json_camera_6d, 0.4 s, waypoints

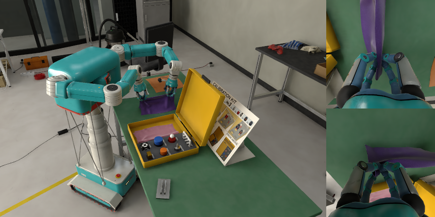R -132 -66 1634, 20 79 58, 83 18 -52, 3, tips 0 -9 120, 4 0 118, 0 8 120, -11 0 121. L 42 -93 1669, -19 84 51, -84 -41 36, 4, tips 0 10 121, 8 0 120, 0 -8 121, -8 0 120. Base. Camera 952, -1 -83 -56
{"right": {"position": [-0.132, -0.066, 1.634], "rotation": [0.514, -0.590, 0.622, 0.834, 0.176, -0.523], "gripper": 0.003, "thumb": [0.000, -0.009, 0.120], "index": [0.004, 0.000, 0.118], "middle": [0.000, 0.008, 0.120], "ring": [-0.011, 0.000, 0.121]}, "left": {"position": [0.042, -0.093, 1.669], "rotation": [-0.512, 0.361, -0.779, -0.838, -0.407, 0.362], "gripper": 0.004, "thumb": [0.000, 0.010, 0.121], "index": [0.008, 0.000, 0.120], "middle": [0.000, -0.008, 0.121], "ring": [-0.008, 0.000, 0.120]}, "base": [0.000, 0.000, 0.000]}

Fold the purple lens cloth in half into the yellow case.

{"right": {"position": [-0.145, -0.076, 1.601], "rotation": [0.525, -0.606, 0.598, 0.817, 0.161, -0.553], "gripper": 0.000, "thumb": [0.000, 0.002, 0.114], "index": [-0.008, 0.000, 0.110], "middle": [0.000, -0.009, 0.109], "ring": [0.008, 0.000, 0.109]}, "left": {"position": [0.027, -0.104, 1.639], "rotation": [-0.513, 0.335, -0.790, -0.828, -0.434, 0.354], "gripper": 0.000, "thumb": [0.000, -0.001, 0.114], "index": [-0.010, 0.000, 0.108], "middle": [0.000, 0.010, 0.108], "ring": [0.010, 0.000, 0.108]}, "base": [0.000, 0.000, -0.001]}
